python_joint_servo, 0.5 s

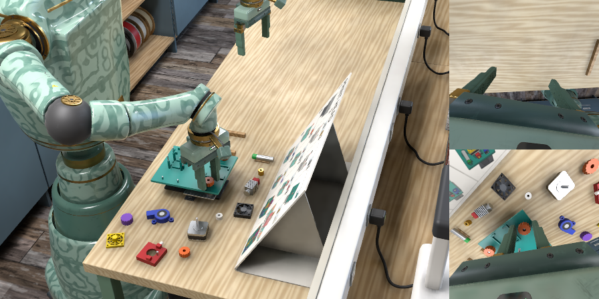R joints 95 40 -105 97 113 -89 108, 487 -203 75, 0 0 -100, -42 -91 0, 33. L joints 95 65 -92 113 121 -105 65, 432 317 151, 1 0 -100, -29 -96 0, 110. Torso joints 357. Base. Camera 973 -1252 1055, -31 73 -61, 94 34 -6
right.servo_j([1.650, 0.701, -1.830, 1.696, 1.969, -1.548, 1.892])
right.gripper.move(0.033)
left.servo_j([1.663, 1.132, -1.611, 1.974, 2.120, -1.840, 1.127])
left.gripper.move(0.110)
torso.move(0.357)
base.move(0.000, 0.000, 0.000)

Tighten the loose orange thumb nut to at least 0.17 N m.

right.servo_j([1.551, 0.716, -1.695, 1.695, 1.947, -1.651, 0.858])
